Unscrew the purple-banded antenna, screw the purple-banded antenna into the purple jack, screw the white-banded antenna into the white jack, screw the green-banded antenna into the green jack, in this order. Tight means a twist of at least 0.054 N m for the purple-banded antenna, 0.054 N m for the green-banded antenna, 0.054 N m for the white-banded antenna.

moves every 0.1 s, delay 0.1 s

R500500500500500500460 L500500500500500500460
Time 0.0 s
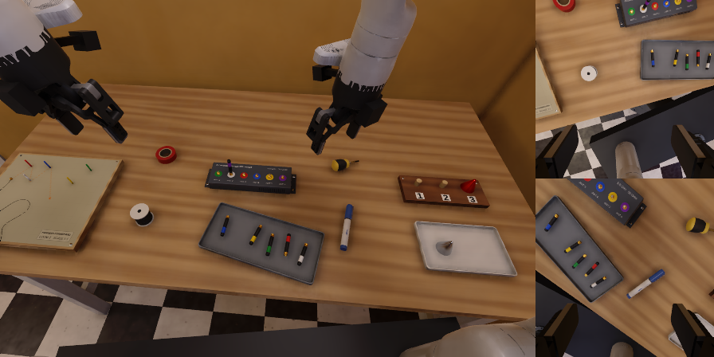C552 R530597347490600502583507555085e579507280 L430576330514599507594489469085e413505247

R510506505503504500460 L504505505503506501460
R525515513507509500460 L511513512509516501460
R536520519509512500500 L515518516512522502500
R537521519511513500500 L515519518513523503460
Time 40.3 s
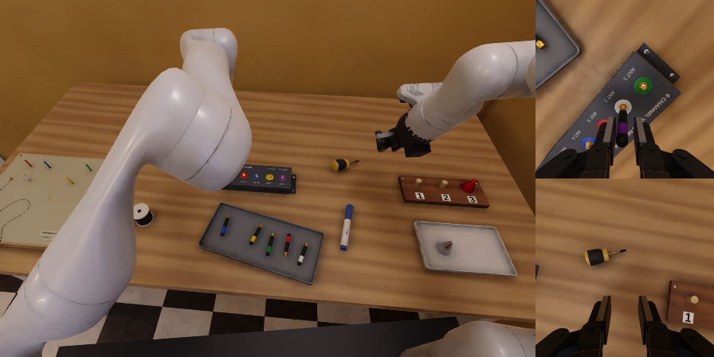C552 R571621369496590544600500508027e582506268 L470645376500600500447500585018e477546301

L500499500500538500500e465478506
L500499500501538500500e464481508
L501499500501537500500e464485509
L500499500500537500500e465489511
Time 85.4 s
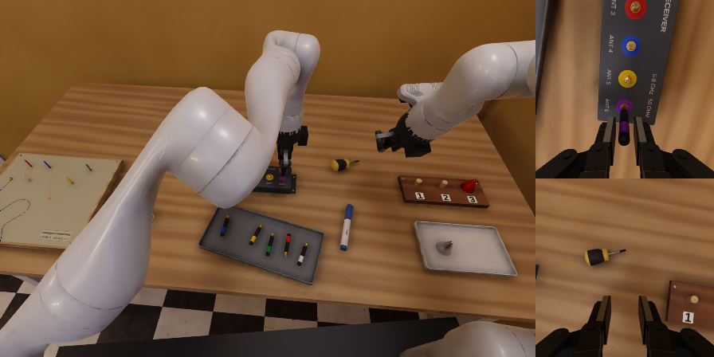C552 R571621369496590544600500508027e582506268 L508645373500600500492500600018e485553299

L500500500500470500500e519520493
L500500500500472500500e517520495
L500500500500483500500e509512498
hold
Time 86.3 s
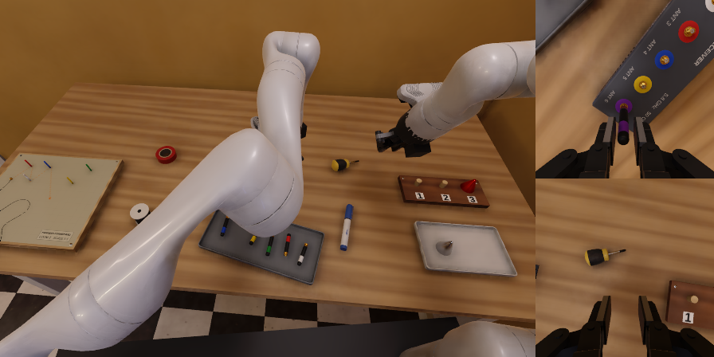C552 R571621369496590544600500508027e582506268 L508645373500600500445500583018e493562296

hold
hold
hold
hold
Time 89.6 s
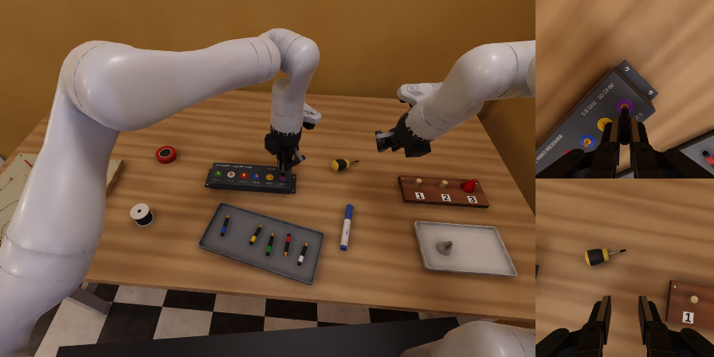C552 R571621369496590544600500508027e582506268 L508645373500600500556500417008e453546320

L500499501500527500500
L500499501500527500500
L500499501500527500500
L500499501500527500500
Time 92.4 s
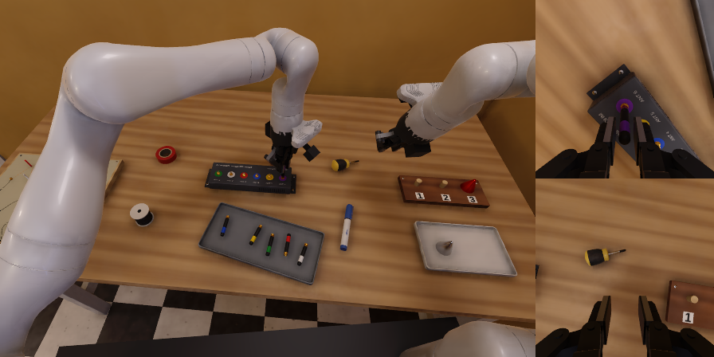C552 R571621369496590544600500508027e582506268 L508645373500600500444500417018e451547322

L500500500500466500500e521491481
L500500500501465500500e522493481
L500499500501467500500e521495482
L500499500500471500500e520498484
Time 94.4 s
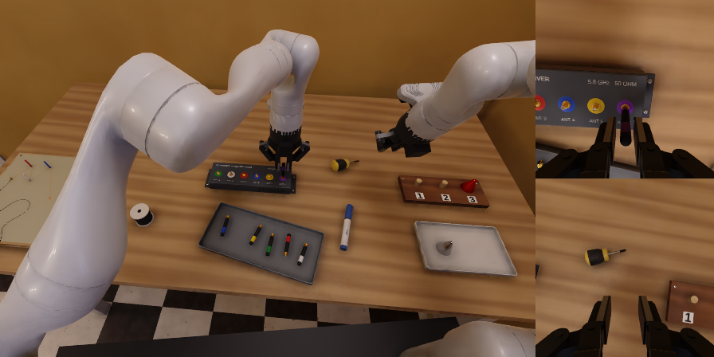C552 R571621369496590544600500508027e582506268 L508645373500600500600500503018e472546306

L500500500500473500500
L500500500500473500500e508503494
L501500500500473500500
L500500500500473500500
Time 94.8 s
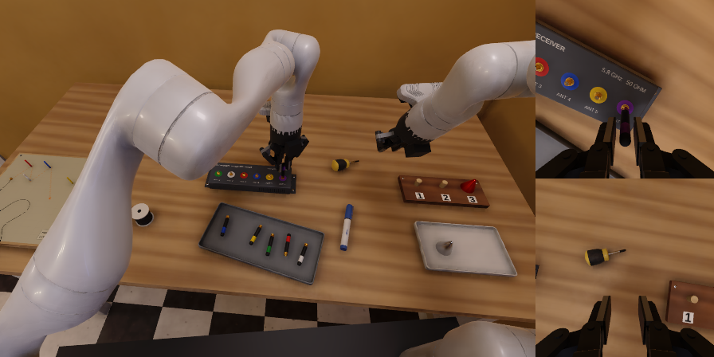C552 R571621369496590544600500508027e582506268 L508645373500600500590500545018e475547304

L499500500500473500500
L500500499500473500500
L500500500500473500500
L500500500500473500500
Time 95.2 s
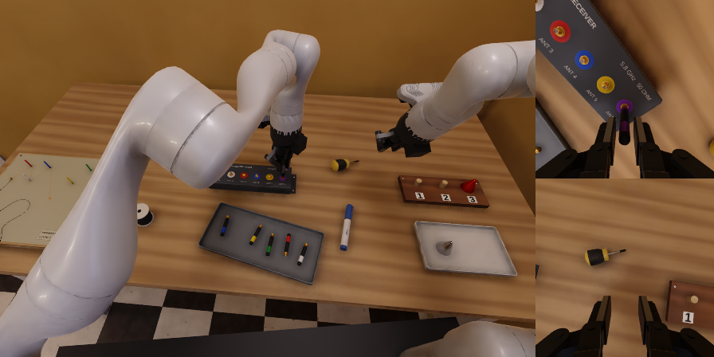C552 R571621369496590544600500508027e582506268 L508645373500600500563500578018e478548302

L500501500500474500500
L501501500500474500500
L499500501500473501500e510508496
L500499500500473500500e516512494
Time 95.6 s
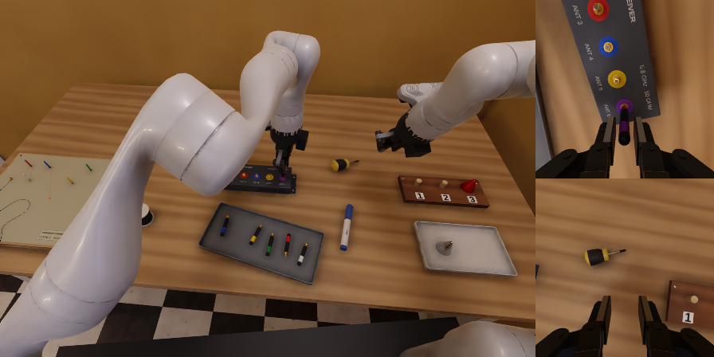C552 R571621369496590544600500508027e582506268 L508645373500600500526500597018e480549301

L501500499500473500500e518514492
L499501500500472500500e518516494
L500501500500471500500e518518494
L500500500500471500500e518520495
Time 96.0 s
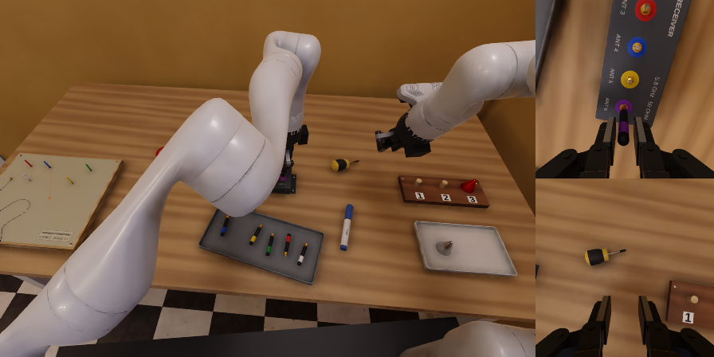C552 R571621369496590544600500508027e582506268 L508645373500600500476500597018e489557297

L501500500500472500500e516521496
L500500500500481500500e510514499
L500501500499493500500e504506500
hold
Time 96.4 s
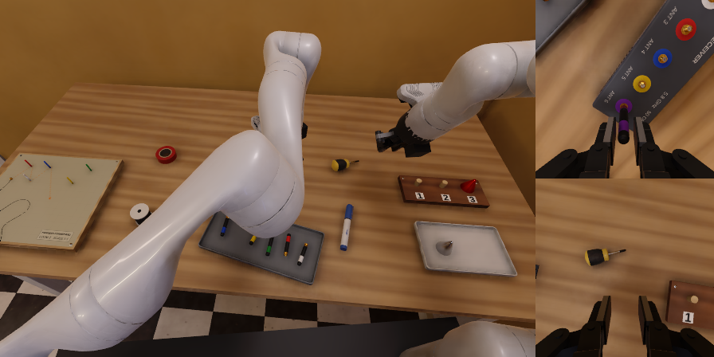C552 R571621369496590544600500508027e582506268 L508645373500600500446500584018e494563296

L499501500500500500489
hold
hold
hold
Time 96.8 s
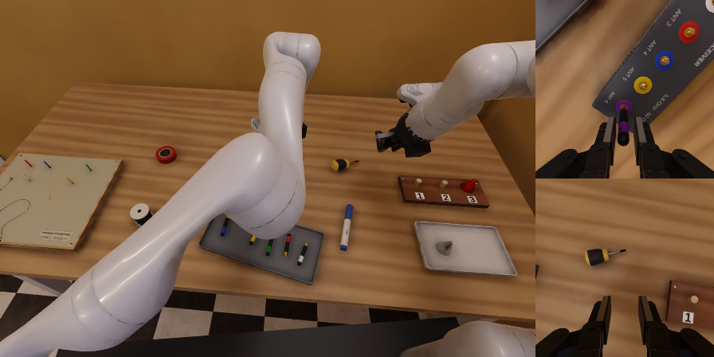C552 R571621369496590544600500508027e582506268 L508645373500600500445500583018e494563296

hold
hold
L500500501500501500500
L500500501500511500497e494492502
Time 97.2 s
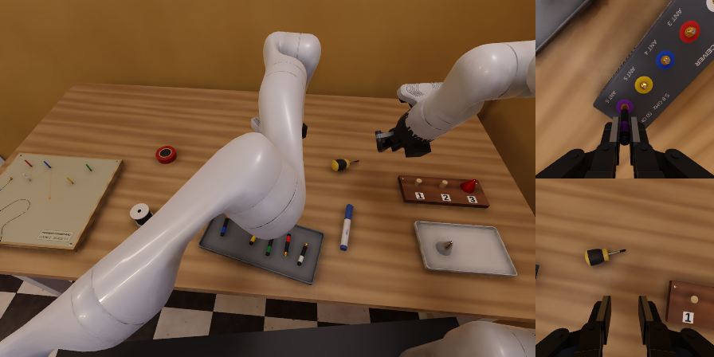C552 R571621369496590544600500508027e582506268 L508645373500600500445500583009e494563296

L500500501500524500500e486482504
L499500501500530500500e482479506
L499500501500532500500e480479507
L500500501500532500500e478480509
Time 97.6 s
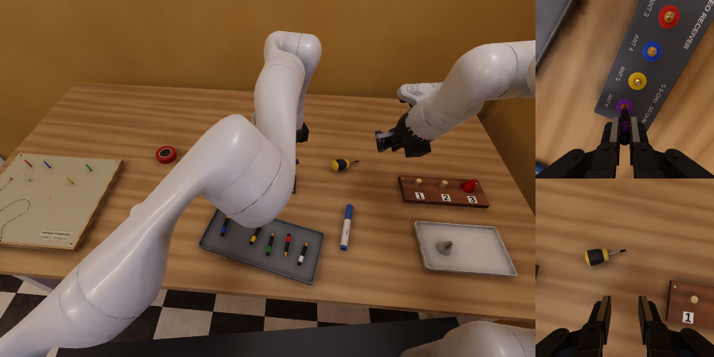C552 R571621369496589544600500508027e582506268 L508645373499600500472500596008e489557298

L500500501500532499500e477482510
L500500501500534499500e476484511
L500500501500535500500e475486513
L500500501500535500500e474488515
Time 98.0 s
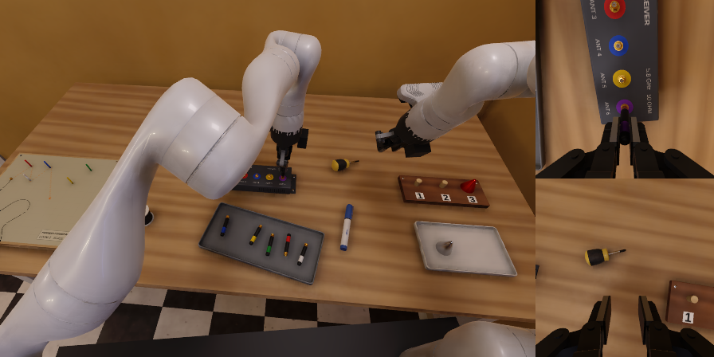C552 R571621369496589544600500508027e582506268 L508645373499600500524500597008e479549302

L500500501500533499500e474490515
L500500501500530499500e477493514
L500500501499528499500e478496514
L500500501499527499500e482498513
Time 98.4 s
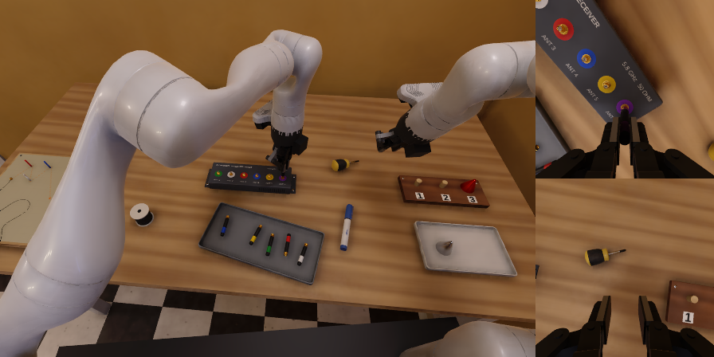C552 R571621369496589544600500508027e582506268 L508645373499600500569500573008e469545308

L500500501500527499500e487498508
L500500501500527499500
L500500501500528499500
L500500501500528500500
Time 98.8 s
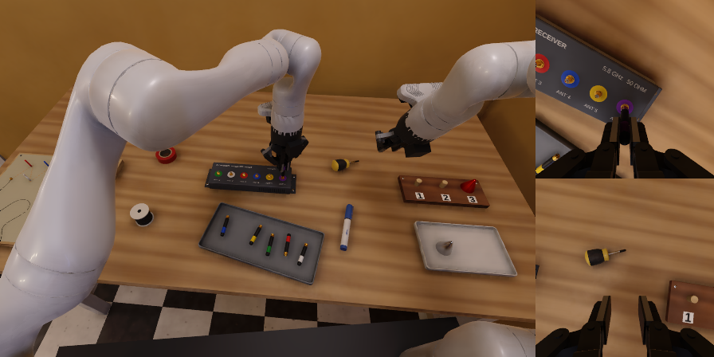C552 R571621369496589544600500508027e582506268 L508645373500600500593500538008e463545312

L500500501500527500500
L500500501500527499500
L500500501500527499500
L500500501500527500500
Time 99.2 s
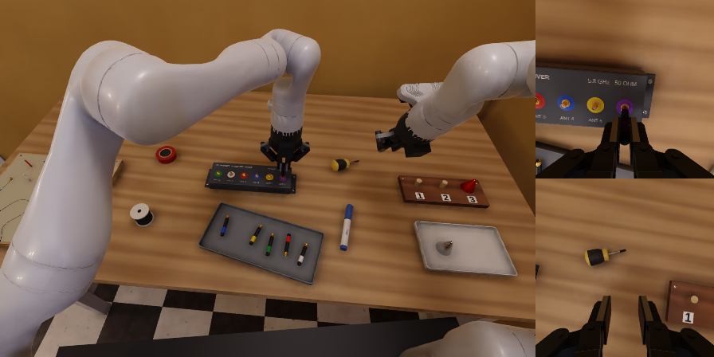C552 R571621369496589544600500508027e582506268 L508645373500600500600500495008e461545314

L500500501500527500500
L500500501500527500500
L500500501500528500500
L500500501500528500500
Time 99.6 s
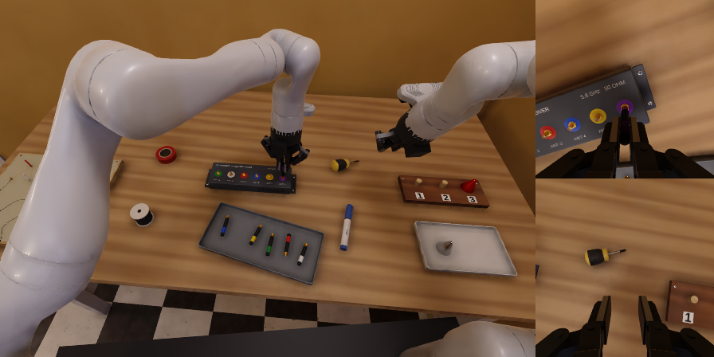C552 R571621369496590544600500508027e582506268 L508645373500600500586500449008e458545316

L499500501500527500500
L499500501500527500500
L500500501500527500500
L500500501500527500500
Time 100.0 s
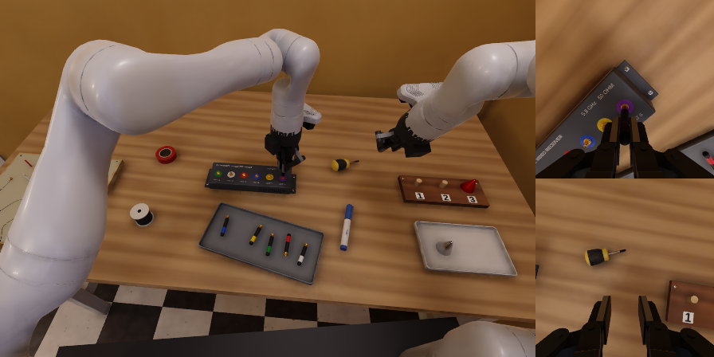C552 R571621369496590544600500508027e582506268 L508645373500600500560500420008e456545317

L500500501500527500500
L499500501500527500500
L499500501500527500500
L499500501500527500500
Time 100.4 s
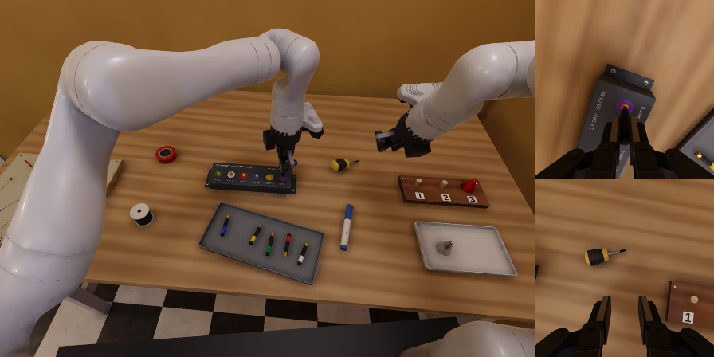C552 R571621369496590544600500508027e582506268 L508645373500600500521500402008e453546319

L500500501500527500500
L500500501500526500500
L500500501500526500500
L500500501500527500500
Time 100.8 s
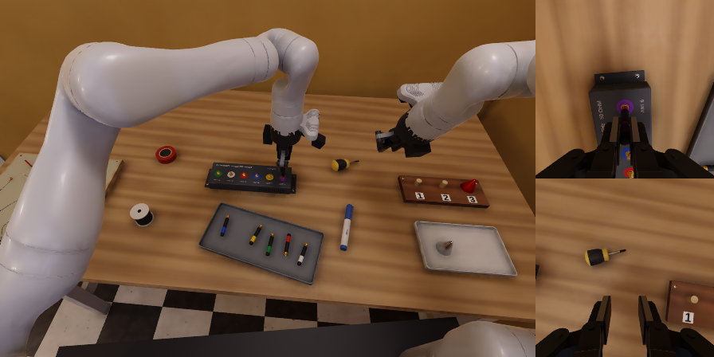C552 R571621369496590544600500508027e582506268 L508645373500600500479500402008e451547321

L500500501500527500500
L500500501500526500500
L500500501500526500500
L500500501500527500500
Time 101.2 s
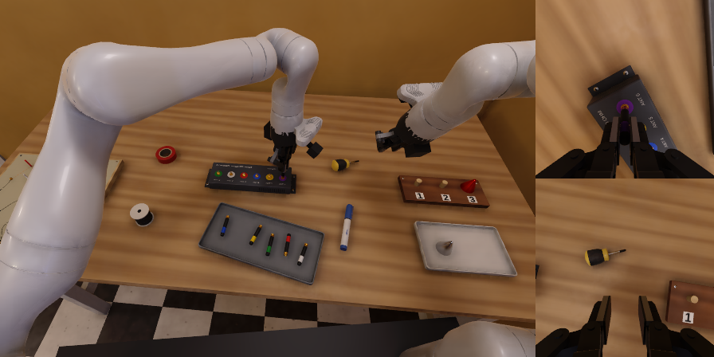C552 R571621369496590544600500508027e582506268 L508645373500600500441500419008e449548323

L500500501500527500500
L500500501500527500500
L500500500500527500500
L500500500500527500500
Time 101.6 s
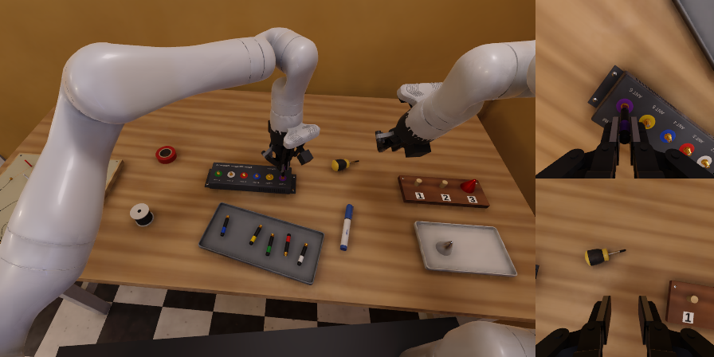C552 R571621369496590544600500508027e582506268 L508645373500600500413500450009e448550325

L501500499500527500500e492508509
L500500499500528500500e488513514
L500500499500529500500e487516515
L500500499500531500500e487519516
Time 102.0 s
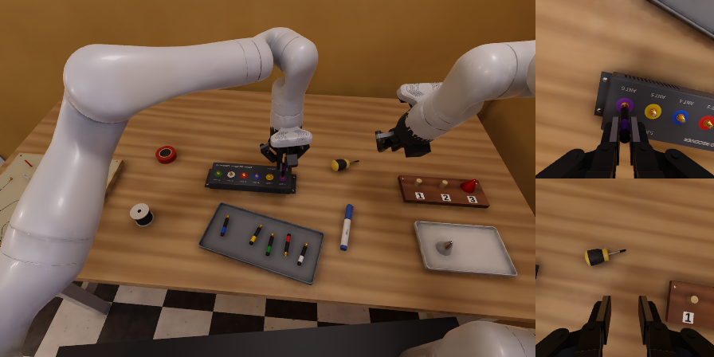C552 R571621369496590544600500508027e582506268 L508645374500600500400500491009e444553329

L500500499500530500500e489520516
L500500500500519500500e493514510
L500500500499507500500
hold
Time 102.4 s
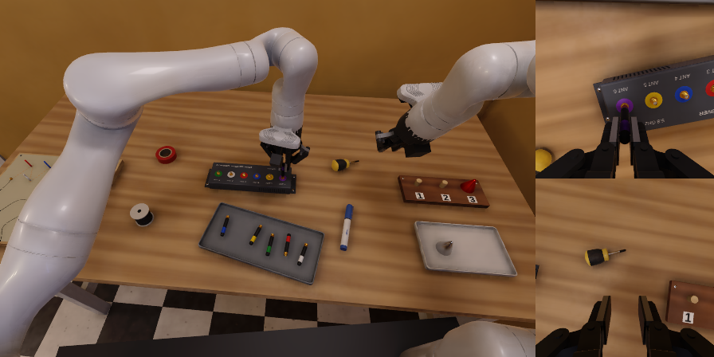C552 R571621369496589544600500508027e582506268 L508645373500600500405500532009e439561335

L500500500500500500500
hold
L499500500500500500510
L500500500500500500509
hold
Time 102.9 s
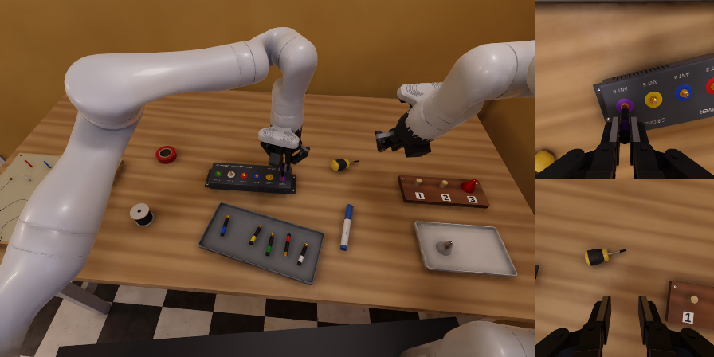C552 R571621369496590544600500508027e582506268 L508645373500600500405500532009e439561335

hold
hold
hold
L500498500500499500509
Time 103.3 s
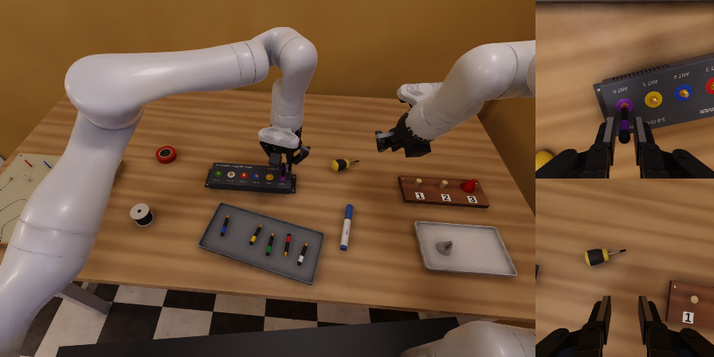C552 R571621369496590544600500508027e582506268 L508645373500600500405500532018e439561335

L499483500500490500500
L498467500500480500500
L490468499502475499500e494470483
L478483498504473499500e485460477
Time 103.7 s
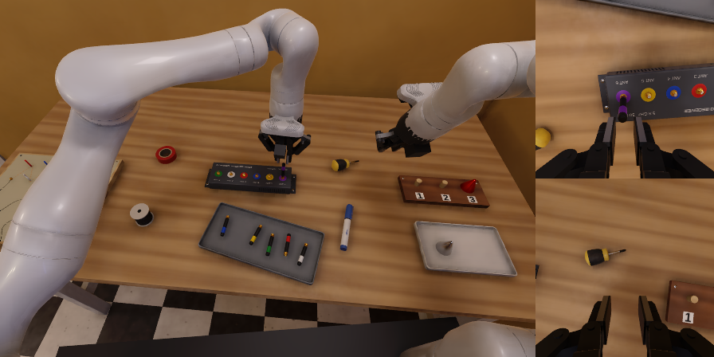C552 R571621369496590544600500508027e582506268 L507635373501600501401501512021e440557333

L469491499505472499500e480456471
L467493498505472498500e482456467
L466494498505472497500e480463469
L466494499505473496500e478470474
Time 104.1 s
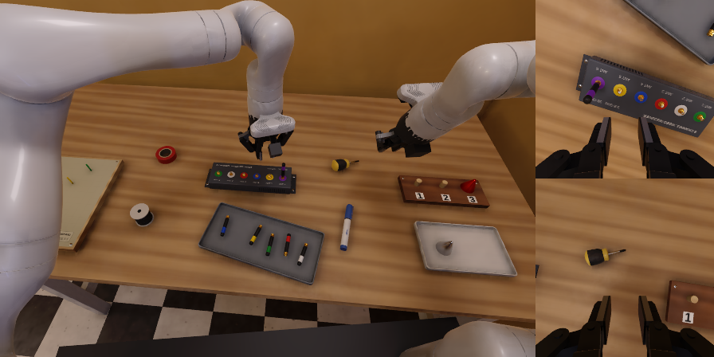C552 R571621369496590544600500508027e582506268 L494632372501600509405503469027e433539321

R494502494500502500500 L472495498504478496500
R487506488500504500500 L480497498503484497500
R483507485500504500500 L483497498502486498500
R483508484500505500500 L484497499502487498500
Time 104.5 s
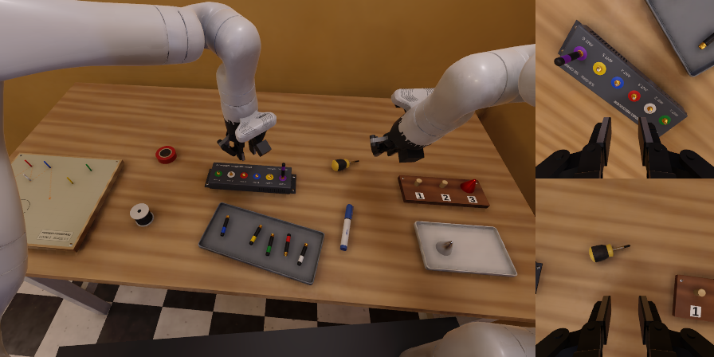C552 R567623365498590544600500505027e582506267 L483630372502599515420511441027e425528311

R483507484500505500500e492499494 L484497499503487498500
R483508484500504500500 L484497499503487497500
R483508483500505500500 L484497499502488497500
R483507484499505499500 L484498499502488497500
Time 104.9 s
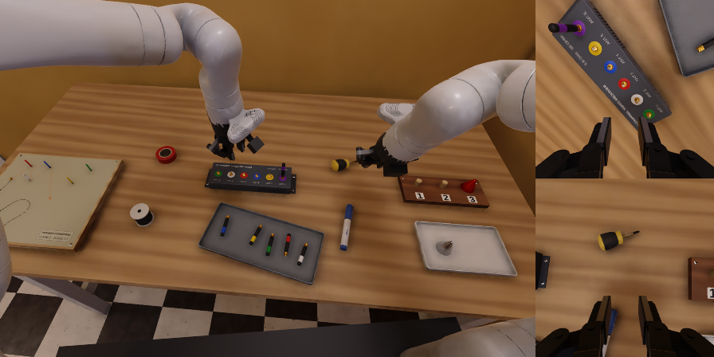C552 R560626358501590544600501498027e579505265 L475628371502598520434516426027e422523304

R484507485499505500500 L486497499503487497500
R482508484500504500500e493500500 L483497499503487497500
R484508485500504499500 L483498499502487497500
R482508484500505500500 L484498498502487496500
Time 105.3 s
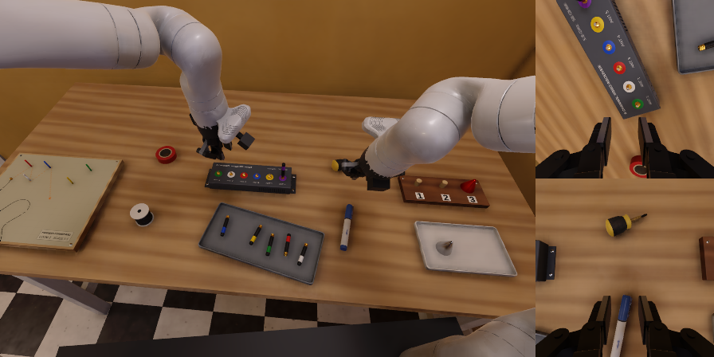C552 R553629352504590544600500490027e578505265 L468628371503597524451522416027e419519298

R482509483500505500500 L484496499503487496500
R482509483500505500500e489501503 L483497499502486496500
R481509482500505500500e485501502 L482497498502486496500
R481509482500506500500e484501503 L480497499503485495500
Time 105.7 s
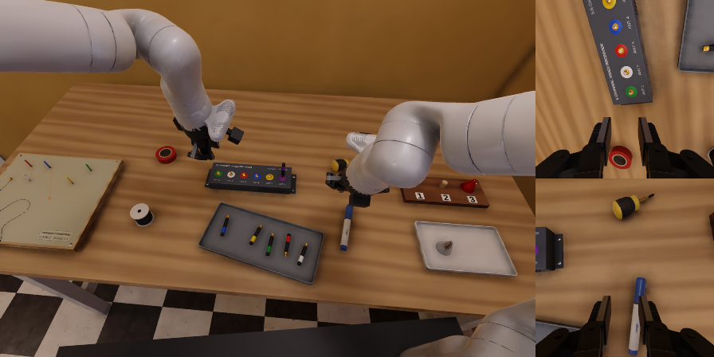C552 R545633344507590544598500483027e574506266 L461626370503596528472527408027e416516292

R479510480500506500500e481502503 L480496499503484494500
R476511478500506500500e476503502 L478496499503482494500
R474512476500507499500e471504500 L475496498504481493500
R472513475500508499500e468505499 L473496498504480492500
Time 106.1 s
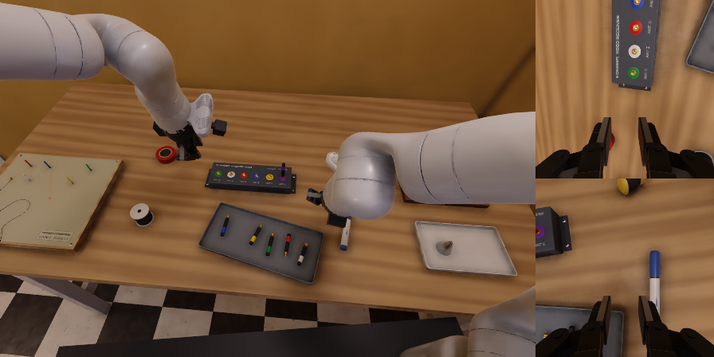C552 R535638335512590543596500473027e566506266 L451625370504594533500533406027e414513284

R471514473500508500500 L471495498504478491500
R474517476501507500500 L470494498504477490500
R479523480500505500500 L467495498505475489500
R487528488500503500500 L467495498505475488500
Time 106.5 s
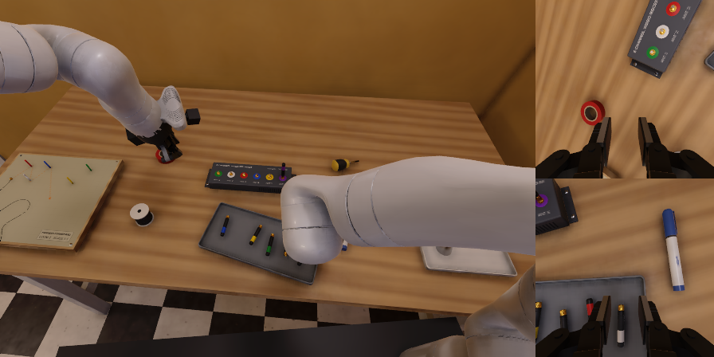C552 R523645324517589542593500462027e551509266 L438622369504591541537537415027e411509274

R495532495500502500500 L467494497504475487500
R499525499 L475495498503482490500
R501510500 L490499499502493496500
L500500500
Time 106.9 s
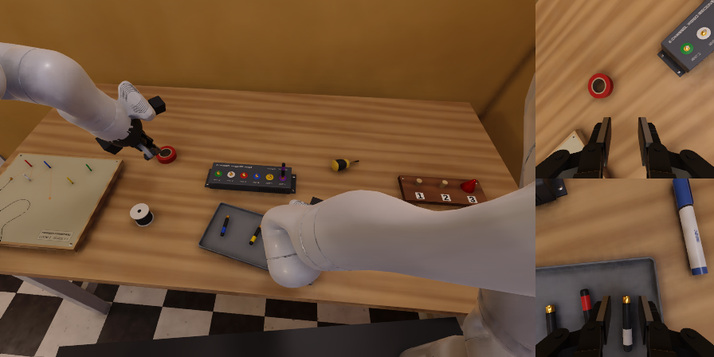C552 R521656322519589542591500459027e535515267 L426621368505588548567532433027e410507265

hold
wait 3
R500500500
hold
L501500500
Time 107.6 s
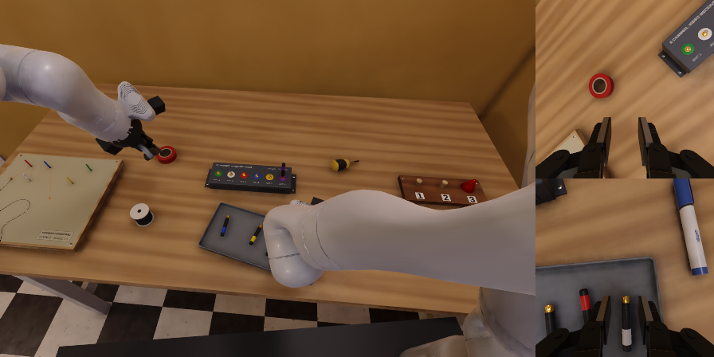C552 R521656322518589542591500460027e536515267 L426621368505588548567533433027e410507265

hold
hold
R500506500500498500500
R501512499500496500500
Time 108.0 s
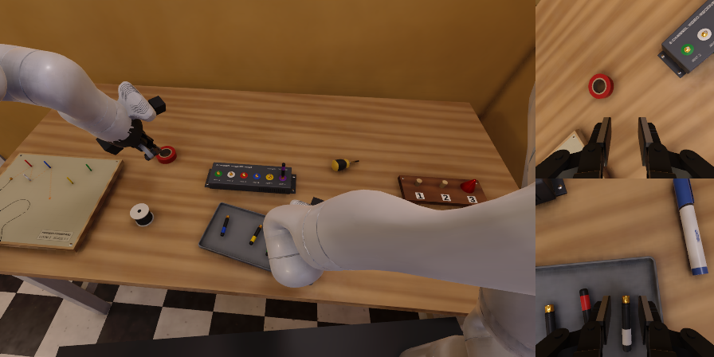C552 R521656322518589542592500460027e536515267 L426621368505588548567533433027e410507265

R502513499
R501510499
R500505500
R500502500
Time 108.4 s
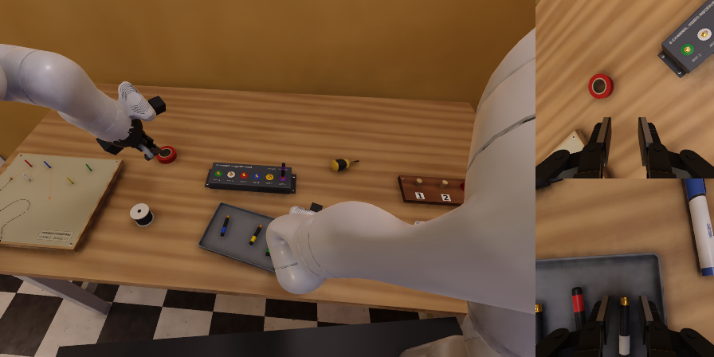C552 R521661321517589542593500463027e530518266 L426621368505588548567533433027e410507265

hold
hold
R500500500500500500479
hold
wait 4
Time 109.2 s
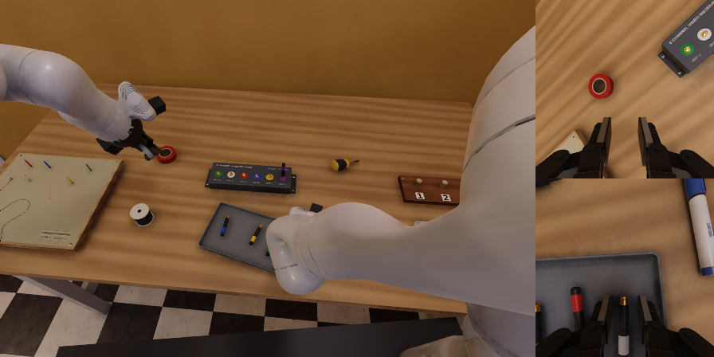C552 R521661321517589542593500463013e530518266 L426621368505588548567533433027e410507265

hold
hold
R500492502500500501497
R498475503499501502497
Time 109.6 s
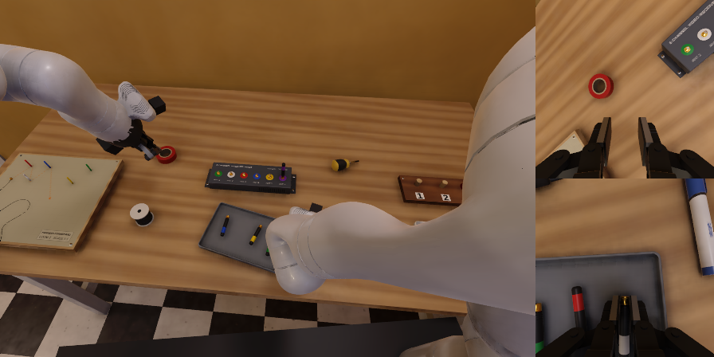C552 R521661321517589542593500463009e530518266 L426621368505588548567533433027e410507265

R493467509498505507497 L510499498498496495500
R488471517496509514497 L527497494496488487500
R487477523494511517497 L537496492494485484500
R485481523493511517497 L535495492494486485500
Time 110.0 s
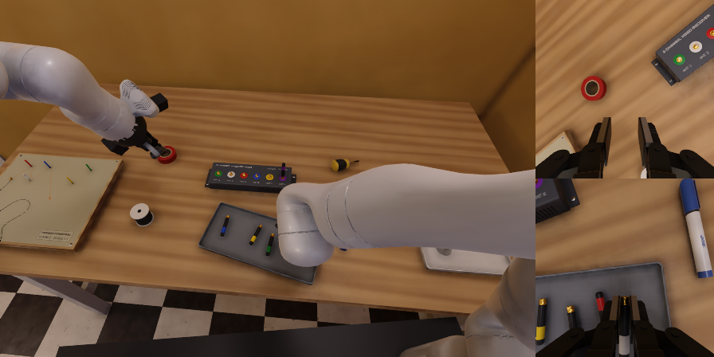C552 R518650326509592539589509456009e546511269 L432620367509588546575524438027e410507265

R485485522493511516497 L529496494495488487500
R487487520493510515497 L528497494495489488500
R488487520493510514497 L528497493494489488500
R488488519493510514497 L526497494494489488500
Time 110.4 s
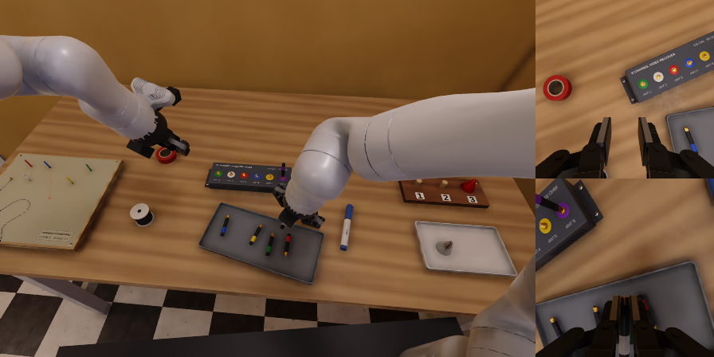C552 R512643335492595529577524441009e557509275 L446618364519589541589502454027e411507265

R487489519492510514497 L526496495494489488500
R487490520491510514497 L528497494494489489500
R487490520491510514497 L528497494493489489500
R486489521490510514497 L530496493492488488500
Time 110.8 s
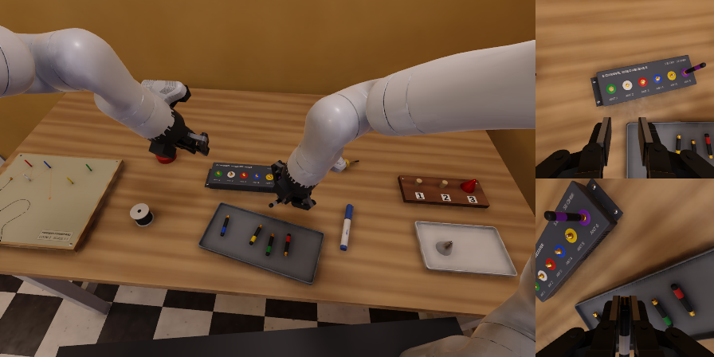C552 R507637344476595520560531426009e562509282 L458616361528588537594482471027e412507266

R484489524487511515497 L533495493491487486500
R483489526485513517497 L537495491490486485500
R481488528484514518497 L539495491488484485500
R482488527484512517497 L537495491488486486500
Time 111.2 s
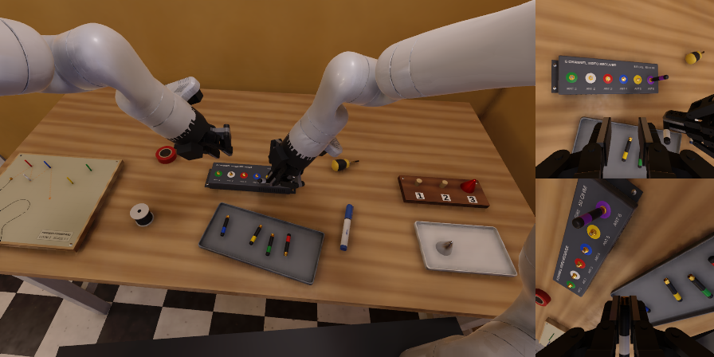C552 R500632354458590510539527412009e566512293 L473615358539586532592461495027e414508269

R490493517490507510497 L521498496493492492500
R497498505497502504497 L506499499
R498500499499500501497 L500499500500500499500
R500502500499500500497
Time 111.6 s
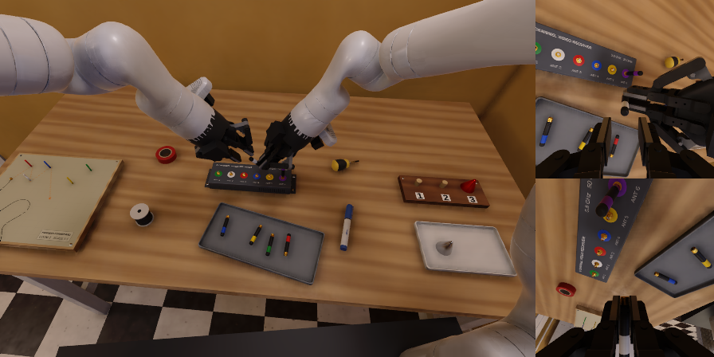C552 R495628361445584502525519405009e568516302 L483613355546584528585450513027e415508271

hold
R500501499500500500497
R500500499500500500497
R500500500500500500497 L499500500
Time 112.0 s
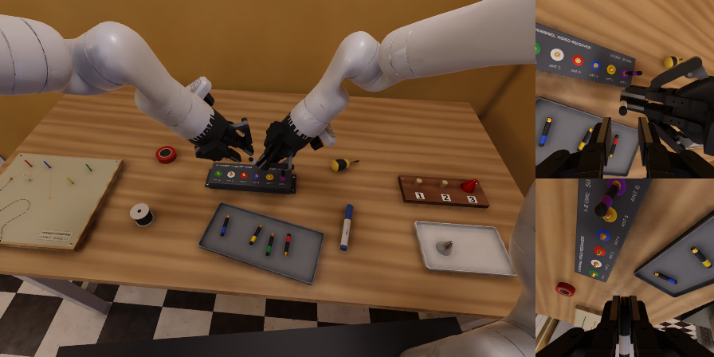C552 R495629361445584502525518405009e568516303 L483613355546584528585449513027e415508271

hold
R500500500500500500497 L499500500
R500500500500500500497
R500500500500500500497
R500500500500500500497
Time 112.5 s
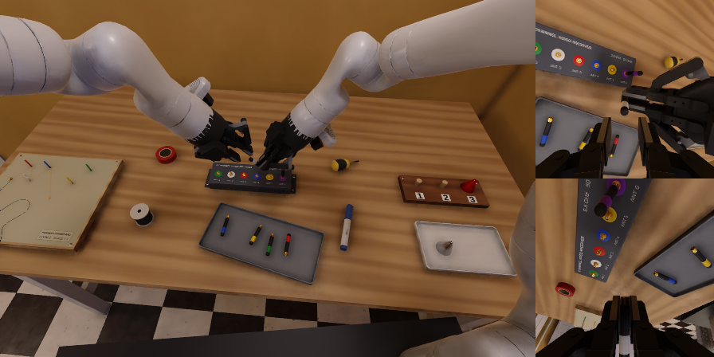C552 R495629361445584502525518405009e568516303 L483613355546584528585449513027e415508271

R500500500500500500497 L503505502
R500500500500500500497 L507513506
R500500500500500500497 L508517506
R500500500500500500497 L507514505
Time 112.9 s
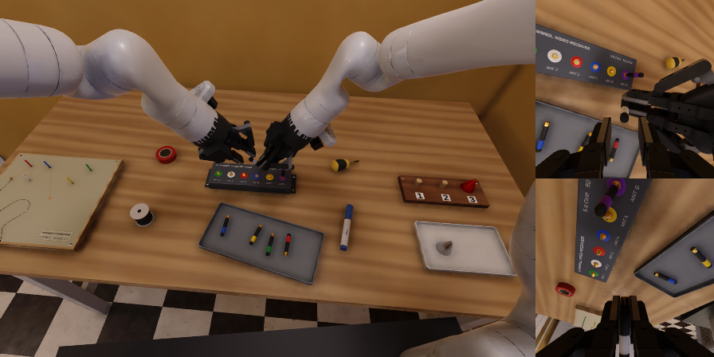C552 R495629361445584502525518405009e568516303 L485617357546584528585449513027e415509274

R500500500500500500497 L507511504
R500500500500500500497 L507512504
R500500500500500500497 L505508503
R500500500500500500497
